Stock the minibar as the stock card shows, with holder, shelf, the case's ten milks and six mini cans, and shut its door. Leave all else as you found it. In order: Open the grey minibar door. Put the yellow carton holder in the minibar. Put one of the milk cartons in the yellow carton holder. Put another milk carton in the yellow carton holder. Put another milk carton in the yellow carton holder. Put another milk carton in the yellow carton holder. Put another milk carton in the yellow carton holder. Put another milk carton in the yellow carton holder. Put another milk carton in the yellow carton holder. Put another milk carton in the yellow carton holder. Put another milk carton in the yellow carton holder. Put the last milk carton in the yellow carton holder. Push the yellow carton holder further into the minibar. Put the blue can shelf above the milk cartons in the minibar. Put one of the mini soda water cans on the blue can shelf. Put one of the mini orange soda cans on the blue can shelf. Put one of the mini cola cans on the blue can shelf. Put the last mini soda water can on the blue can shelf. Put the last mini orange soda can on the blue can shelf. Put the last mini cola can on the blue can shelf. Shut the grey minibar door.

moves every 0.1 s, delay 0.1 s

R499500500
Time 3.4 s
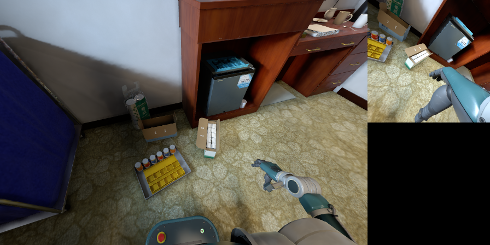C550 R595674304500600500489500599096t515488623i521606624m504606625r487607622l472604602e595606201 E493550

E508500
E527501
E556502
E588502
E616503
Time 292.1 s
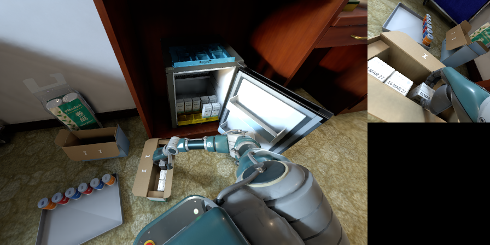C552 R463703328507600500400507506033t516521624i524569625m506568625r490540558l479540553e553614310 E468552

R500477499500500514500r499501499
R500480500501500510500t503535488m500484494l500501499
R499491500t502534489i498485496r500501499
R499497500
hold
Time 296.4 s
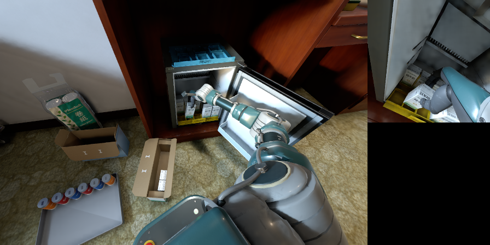C553 R509654407484599507487491599033t516521624i523569625m507568625r490543556l478542551e572596314 E468552

R479500497499499502500
R479500497499499501500
R481500497499499501500
R488499498
R496499499
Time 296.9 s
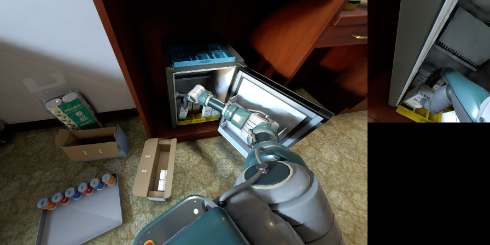C553 R498655406482598504485493599033t516521624i524569625m507569625r490543556l478542551e565599316 E468552

R500500499t503535488m499484494
R501502499
R500503499
R500503499
R500501500t502534489i498485496
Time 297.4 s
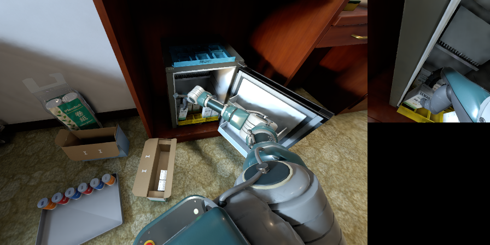C553 R498657406482598504485493599033t516521624i524569625m507569625r490543556l478542551e564600316 E468552

hold
R503498500
R507498500
Rt503532490i498486496m499484494
R502499500
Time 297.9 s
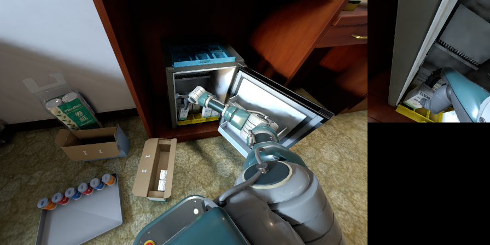C553 R500657406482598504485493599033t516521624i524569625m507569625r490543556l478542551e565600316 E468552

R498502499500500499500m499485494
R495504498500500497500
R493504498501500496500
R492502498501500495500
R490501498501500494500
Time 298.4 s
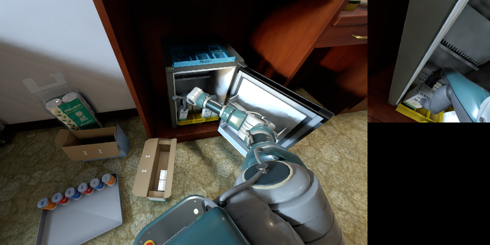C553 R498660406486599505485493599033t516521624i524569625m507569625r490543556l478542551e563601316 E468552

R491500499501500494500
R494500499
R498499499
hold
hold
hold
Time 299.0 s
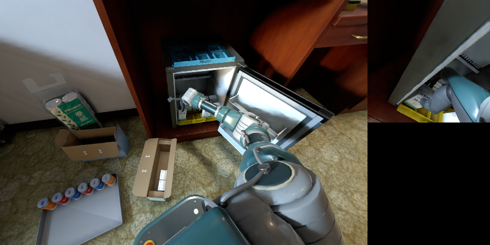C553 R495661405492600505484494599033t516521624i524569625m507569625r490543556l478542551e559602317 E468552

hold
R500497499
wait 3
R496503499501500496500
R493507498502500494500t502525493i499489497m499488495
R494505498501500496500t500509499i500496500m500496499
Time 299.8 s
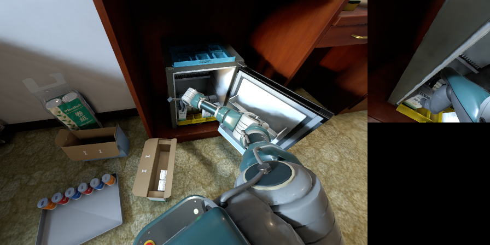C553 R495661405495600506484494599033t516521624i524569625m507569625r490543556l478542551e558602318 E468552

Rt500499500i500501500m500501500
Rt500499500m500501500
Rt500499500i500502500m500502500
Rt500499500i500502500m500502500
Rt500495500i500506500m500506500r500499501l500499501
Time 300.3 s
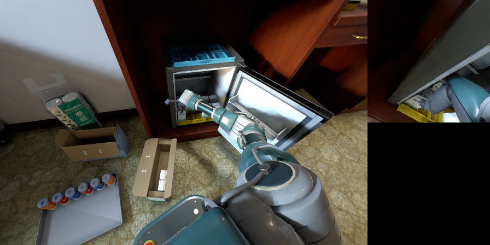C553 R494663405498600506484493598038t516518625i524571626m507571625r490543556l478542551e556603318 E468552

Rt500493500i500509500m500509500r500500503l500500503
Rt499495500r500499504l500499504
Rr500497505l501497504
Rt499500500r500498506l501498505
Rt500501500
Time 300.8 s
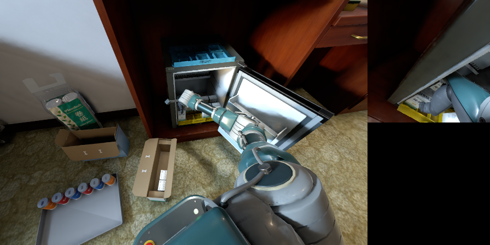C553 R494663405498600506484493598053t515512625i524580626m507580625r490541560l478540555e556603318 E468552

Rr500501503
Rr500500502l500500502
hold
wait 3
R500497500
R501485500
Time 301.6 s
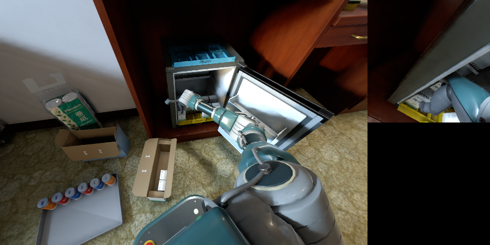C553 R494663405498600506484494598052t515513625i524580626m507581625r490540566l478539560e556603318 E468552

R503473496
R506473474e527489495
R509481450e540490486
R511488439e542492482
R510493438t500501500i499499500e537492482
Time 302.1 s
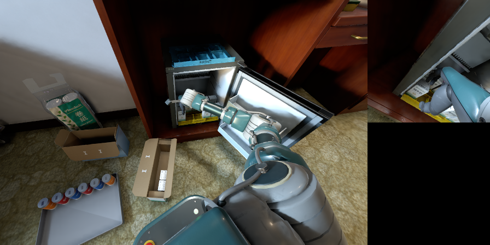C553 R497652391498600507484493598052t515513625i524580626m507581625r490540566l478539560e567599315 E468552

R505499440499497499500m499499500
R499503443498493498500t500502500i500497500m499497500
R490509445496484496500t500504500m500498500
R482514445495474495500t501515498i500493499m500493499r500500498l501500498
R477517446494469494500t500504500i500496500m500496500r500500501l501500500
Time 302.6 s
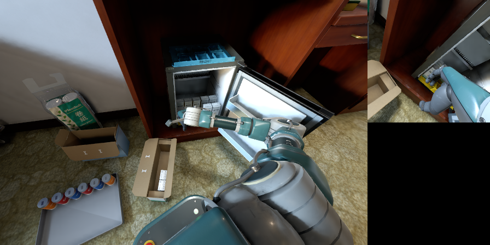C553 R495653360501600504467496594047t515516625i524578626m506578625r490540566l478539560e581596307 E468552

R473518448494469494500t500504500i500495500m500495500r500500501
R471519450494469494500t499501500i500496500m500496500r500500501l500500501
R472519451494468495500t499503500i500495500m500496500
R472519451494468495500t500504500i500495500m500496500e481510507
R472519451495469495500t500506500i500495500m500494500e476512508
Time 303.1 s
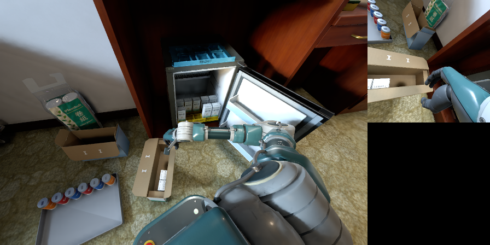C553 R481664333512599497420512559031t515524624i524570625m506571625r490540566l479539560e577600308 E468552

R472520452495469494500t500504500i500495500m500496500
R474521454495470494500t500504500i500495500m500496500
R480527464496477496500t500504500i500495500m500496500
R487536475497485498500t500504500i500495500m500496500
R493544487498493499500t500504500m500496500
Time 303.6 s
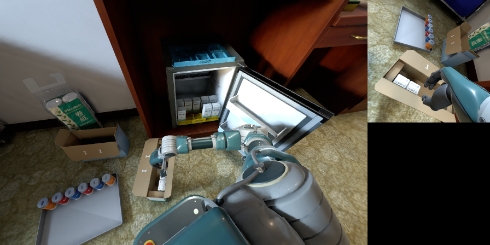C553 R468677310523597498403523512018t515530624i524562625m506564625r490540566l479539560e562608311 E468552

R497546495t500504499i500497499m500499499
R500530499t501515495i499492497m500493497r500500498l500500498
R500510500t500501500i500499500m500499500r500500499l501500500
Rt501509497i499496499m500496499r500500499l500500499
Rt501514495i499493498m500493498r500500497l501500497
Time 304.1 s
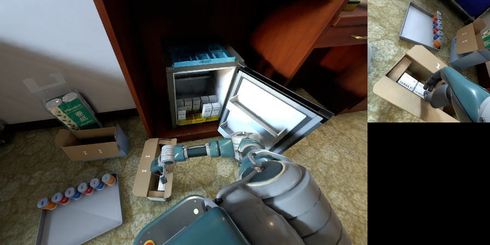C553 R467692308524597498403524508003t516539622i523556624m506559624r490540565l479539559e557615307 E468552

R500501500t500497501i500501501m500501501r500500501l500500501
R498510501t500497502i500501501m500501501r500500499l500500499
R496518502500500499500t499489503i500505501m500504502r500500502l500500502
R497516502500500497500t499493502m500502501r500500502
R498509501500500497500r500500502
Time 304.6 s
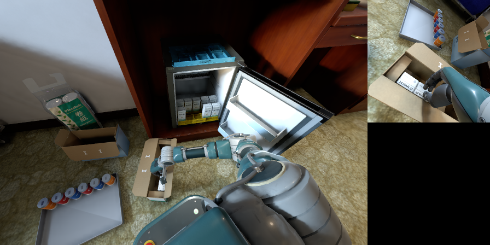C553 R466698308525597497404525508005t515538623i523557625m506558624r490540565l479539558e555616307 E468552

R499506500500500497500
R499506500500500497500
R500504500
R501503500t500498500i501504501m500503500
R500502500501500501500i501506501m500504501
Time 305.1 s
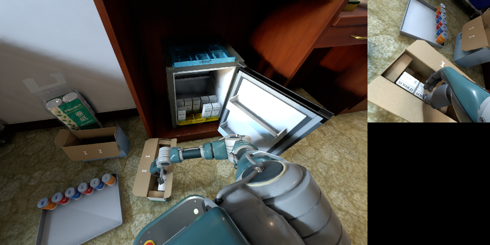C552 R465700309529596497405529508009t515534624i523557624m506559625r490540566l479539559e551618307 E468552

R499502500501500502500t500497500i501508502m500505501
R498502500500500503500t500496500i501511502m500507501
R498502500500500503500t500497500i501511502
R498502500501500504500t500496500i501513502m500509502
R499503500501501504500i501512502
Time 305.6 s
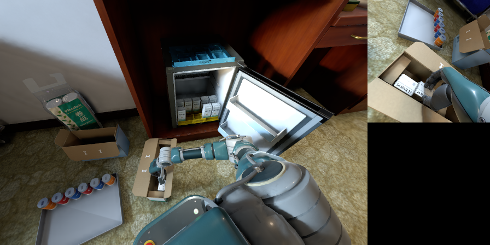C552 R464700309524597498403524508019t515530624i523562625m506565625r490540566l479539559e552618306 E468552

R500504500500501504500t500496500i501513501m500508501
R501504500500500503500i501511501
R502504500500500502500
R502504500500500501500m500501501
R504505499501500506500i500502500m500499501
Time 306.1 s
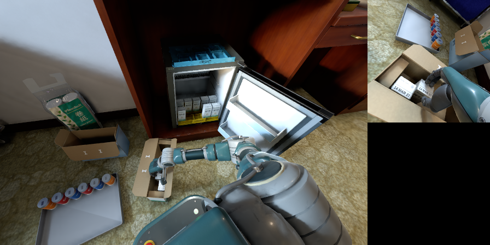C552 R462700309516599498402516508033t514525624i524574626m506573625r490540566l479539559e554618305 E468552

R505506499501500513500i500500501m500498501
R505505499501501516500i499498500m500498501
R504505499501501517500t501501500i499499500m500501501
R504503499501500517500t501499500i500495499m500501501
R504500499501500516500t501496500i500498499m500503500
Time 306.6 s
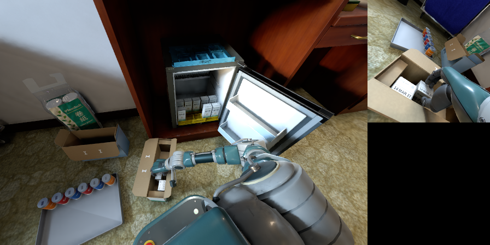C553 R463701309490600501401490508032t515525624i524574626m506570625r490540566l479539559e562617301 E468552

R501499500t500496500m500503500
R499500500t500495500m500502500
R498501500500500498500t499492500i500503500m500503500
R498502500500500496500i500502500m500501500
R497503500500500491500t499492500i500503500m500502499
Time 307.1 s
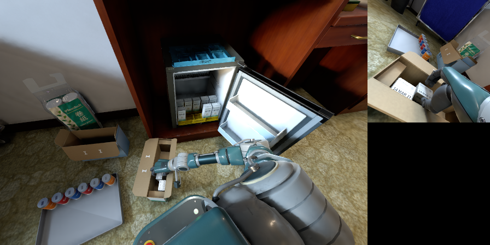C553 R462701309482598501402482508037t515522624i524573625m506574626r490540566l479539559e565616300 E468552

R497505500499500486500t500493500m500501500
R497505500499500483500m500501500
R499505500499500483500t500501500i500498500m500499500
R499503500499500489500t500500501i500496500m500502501
Ri500496500
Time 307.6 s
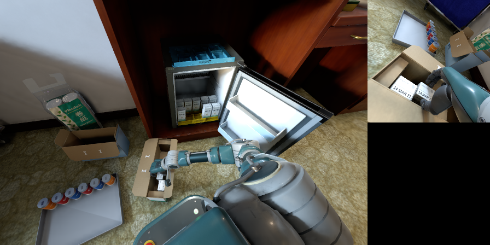C552 R462703310506600499401506509038t515519624i524574625m506570624r490540566l479539559e558619302 E468552

Ri500496500
Ri500496500
Ri500496500
Rt500510498i500498499m500497499
Rt501525494i499491498m499490497r500500498l500500498
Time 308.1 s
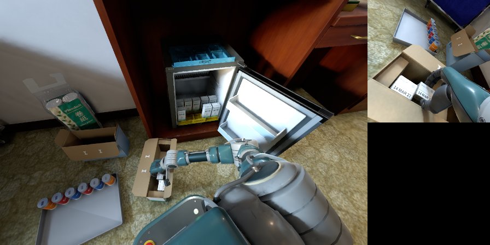C552 R462703310507600499401507509036t515519625i524570625m506570625r490540566l479539559e557619303 E468552

R499503499t503538486i498484495m499484494r500500497l501500497
Rt504541484i498482494m499482493
Ri498481494r500500497l501501497
Rr500500497
Rm499482493l500500498
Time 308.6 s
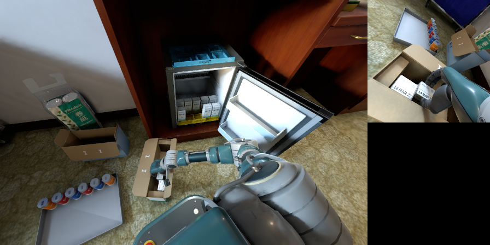C552 R462703309508600499401508509032t515522624i524569625m506569625r490540562l479540556e557619303 E468552

Rr500500497l500500498
hold
Rt504538486i497482495r500501497l500501498
R499500499500500501500t503537486m500483493l500501498
R500488499501500508500t503536487i498483495m500484494r500501498
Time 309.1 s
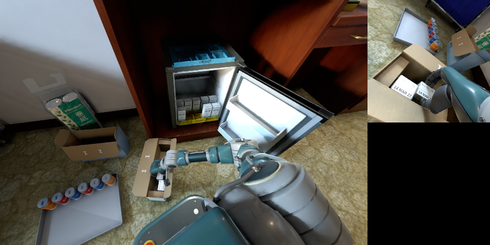C552 R462703309508600499401508509033t515522625i523570625m506569625r490540558l479540553e556619303 E468552

R500476499501500514500t503535487r500501498l500501499
R500480500501500511500t503534488l500501499
R499491500i498484495m499484494r499501499
Rt503533489i498484496r499502499
Rt503532489m499485494
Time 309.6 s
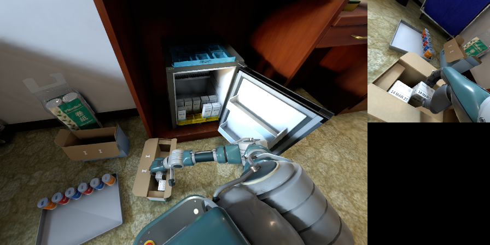C553 R461696309494600501401494508033t515522625i524570625m506570625r490542556l478542551e563617301 E468552

Ri498485496
hold
R500500500t502531490
hold
R500500500
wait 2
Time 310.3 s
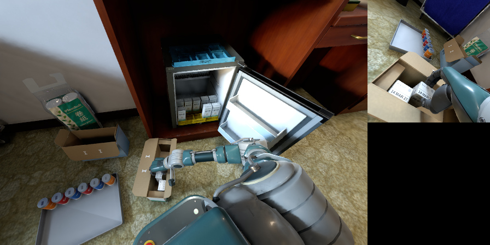C553 R462697309494600500401494508033t515522625i523570625m506570625r490543556l478542551e563617301 E468552

hold
R500472500t502532489i498484495
R500445500501500501500e516480511
R500433500501500502500
R500435499t503534488m500484494
R500435499500500501500
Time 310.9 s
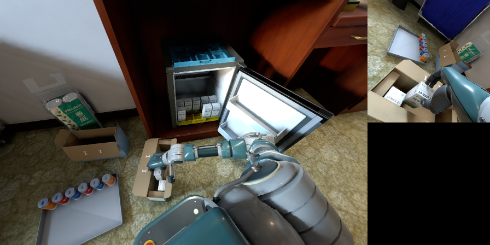C553 R462679309492600502401492508033t515522624i523570625m506570625r490543556l478542551e569610305 E468552

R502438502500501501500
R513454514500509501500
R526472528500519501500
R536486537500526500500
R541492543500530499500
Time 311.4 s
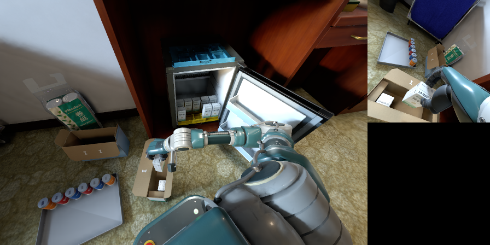C553 R467652316490599503403490523033t515522624i523570625m507570625r490543556l478542551e578599308 E468552

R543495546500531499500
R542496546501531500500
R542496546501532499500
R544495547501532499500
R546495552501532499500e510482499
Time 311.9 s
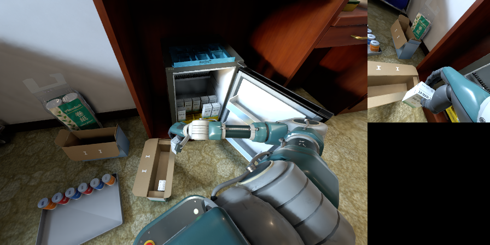C553 R491649340494600508431490572033t515522624i523570625m507570625r490543556l478542551e591588302 E468552

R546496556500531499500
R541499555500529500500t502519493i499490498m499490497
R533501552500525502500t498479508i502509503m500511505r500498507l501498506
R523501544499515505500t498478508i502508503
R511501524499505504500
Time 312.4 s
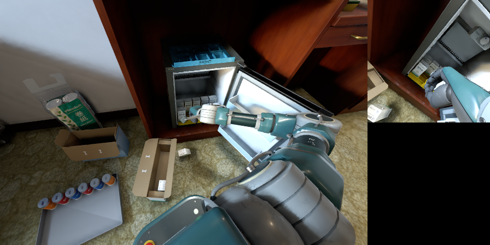C553 R513647369497599510479490597000t517548618i522558623m506556621r490542557l478541552e593584302 E468552

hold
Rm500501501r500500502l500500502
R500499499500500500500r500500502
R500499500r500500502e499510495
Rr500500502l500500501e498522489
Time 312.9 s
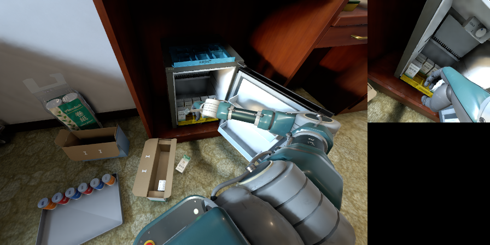C553 R516647375493599509484490598024t515527624i524566625m506567625r490541564l479540558e593583303 E468552

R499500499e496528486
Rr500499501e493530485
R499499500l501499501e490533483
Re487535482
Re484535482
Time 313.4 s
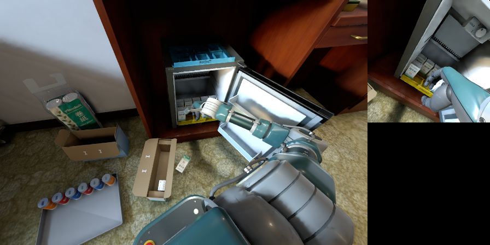C553 R516647375493599508484491598024t515527624i524566625m506567625r490540566l478539559e590598295 E468552

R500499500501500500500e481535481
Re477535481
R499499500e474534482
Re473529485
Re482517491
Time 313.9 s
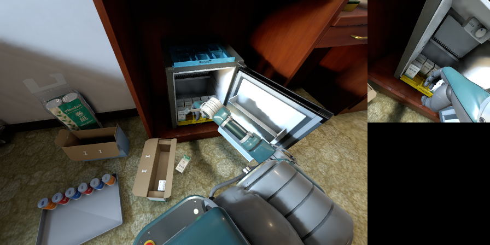C553 R516647375493599509484490598024t515527624i524566625m506567625r490540566l479539560e579617286 E468552

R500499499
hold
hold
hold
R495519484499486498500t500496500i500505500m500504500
